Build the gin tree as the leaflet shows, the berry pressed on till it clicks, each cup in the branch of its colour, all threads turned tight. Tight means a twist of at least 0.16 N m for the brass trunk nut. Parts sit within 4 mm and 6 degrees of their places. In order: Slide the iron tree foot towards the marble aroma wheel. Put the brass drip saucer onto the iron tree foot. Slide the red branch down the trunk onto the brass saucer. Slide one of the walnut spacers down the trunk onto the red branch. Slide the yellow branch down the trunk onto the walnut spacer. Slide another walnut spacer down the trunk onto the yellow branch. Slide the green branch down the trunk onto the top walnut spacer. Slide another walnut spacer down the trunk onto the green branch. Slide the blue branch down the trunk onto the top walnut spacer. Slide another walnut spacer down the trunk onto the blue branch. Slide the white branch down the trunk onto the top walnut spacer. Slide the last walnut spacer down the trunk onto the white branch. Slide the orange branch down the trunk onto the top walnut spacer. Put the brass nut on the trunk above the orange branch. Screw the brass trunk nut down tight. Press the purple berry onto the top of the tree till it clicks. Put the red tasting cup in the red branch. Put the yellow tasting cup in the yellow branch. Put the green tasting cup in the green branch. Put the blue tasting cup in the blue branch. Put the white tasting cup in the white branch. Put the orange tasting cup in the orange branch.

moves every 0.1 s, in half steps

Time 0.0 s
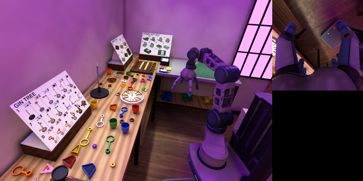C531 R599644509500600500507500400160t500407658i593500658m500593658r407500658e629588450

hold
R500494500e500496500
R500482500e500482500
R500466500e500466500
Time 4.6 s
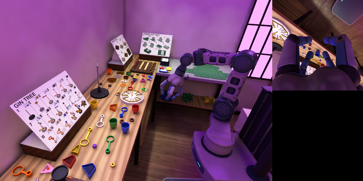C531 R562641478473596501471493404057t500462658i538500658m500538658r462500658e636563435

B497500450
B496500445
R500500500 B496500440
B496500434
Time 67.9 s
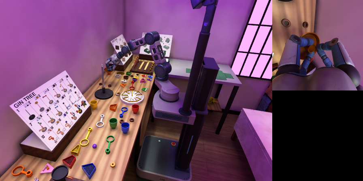C531 R439653617431571513458446573022t500470656i509500648m500511648r471500656e538570575

R503396436499484497500
R500398433499484497500
R498400432496484498500
R498400432496484498500
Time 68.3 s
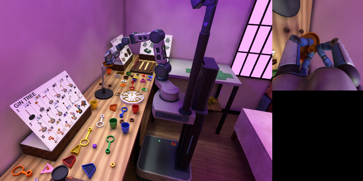C531 R439629601431572504449447568022t500470656i509500648m500511648r471500656e546566567

R495404429496484498500
R492412419496482498500
R490426409496480500500
R487444401495478502500
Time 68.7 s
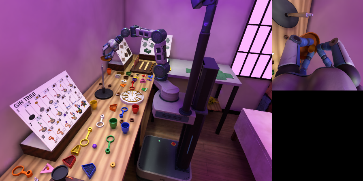C531 R438611584432573494441449563022t500470656i509500648m500511648r471500656e548564562

R479474398495476502500
R477500404495478502500
R482514428497484503500r532499482
R490516455497490501500r532499482
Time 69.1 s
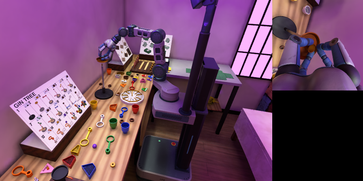C531 R434609566432571482433450556022t500470656i509500648m500511648r471500656e545564559

R497508481r532499482
R498502495500498500500r532499482
R500498500r532499482
Rr532498482
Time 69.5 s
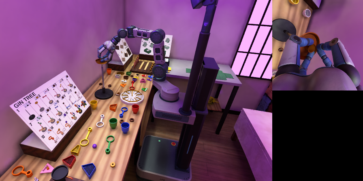C531 R433611562432571480432450554022t500470656i509500648m500511648r471500656e545564559

Rr532498482
Rr532498482
R500500500r532498482
R499510502500500496500r532498482
R498522504499500493500r532498482
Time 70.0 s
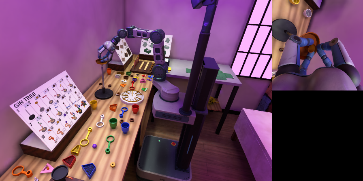C531 R433612562433572480431451554022t500470656i509500648m500511648r471500656e544564559

R498538504r532498482
R501552503r532498482
R502564501501500498500r532498482e499504508
R502574501r532498482
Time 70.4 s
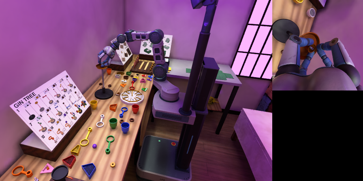C531 R432625563435573480430453554022t500470656i509500648m500511648r471500656e542565560

R502580501r532498482
R501582498r532498482
R501586498r532498482
R502586501r532498482
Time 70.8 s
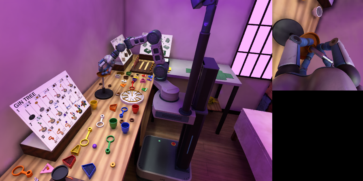C531 R432643563435573480430453554022t500470656i509500648m500511648r471500656e539566562

R502584501r532498482
R503584499r532497482
R503584499r532497482
R503580499r532497482
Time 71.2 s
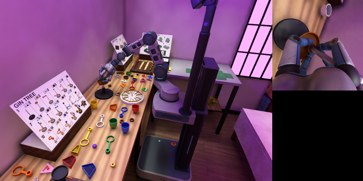C531 R432661563435573480430453554022t500470656i509500648m500511648r471500656e531569565

R502562501r532497482
R502542501r532497482
R500520500r532497482
R501504498r532497482
